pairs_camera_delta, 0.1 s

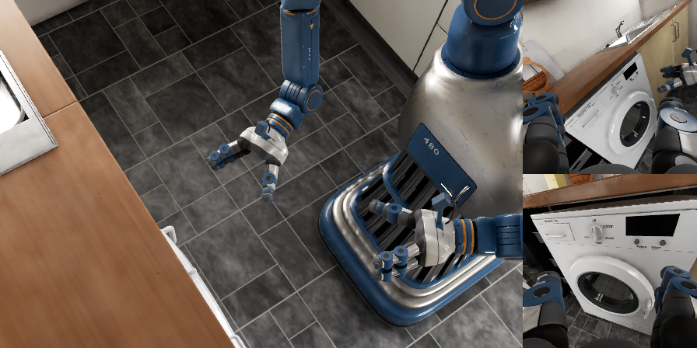R -40 4 1312, -57 80 -17, -79 -49 36, 115, tips 0 -72 116, 15 70 117, -15 70 117. L 205 105 1066, -99 0 12, 9 -65 75, 115, tips 0 72 116, 15 -71 117, -15 -71 117. Camera 1976, 5 -42 -90

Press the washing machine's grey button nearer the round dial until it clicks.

R: position x=-21 y=+46 z=-2 rotation rx=+1.2 ry=-1.8 rz=-4.1 | L: position x=+0 y=+0 z=+0
